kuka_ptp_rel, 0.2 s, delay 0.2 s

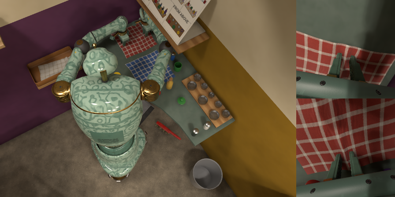R joints 102 25 -79 56 -138 118 -129, 676 -231 13, 0 0 -100, 87 49 0, 20. L joints 104 -9 -83 51 122 -116 38, 591 -71 13, 0 0 -100, 87 49 0, 20. Torso joints 183. Base. Camera -481 -171 1451, 40 -4 -91, -3 -100 3

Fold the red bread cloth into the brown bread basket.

R: PTP_REL {A1 0.06, A2 -0.27, A3 -0.05, A4 -0.56, A5 0.05, A6 -0.05, A7 -0.25}
R: GRIP(14.0)
L: PTP_REL {A1 -0.03, A2 0.07, A3 0.01, A4 0.16, A5 -0.05, A6 0.09, A7 0.04}
L: GRIP(12.9)
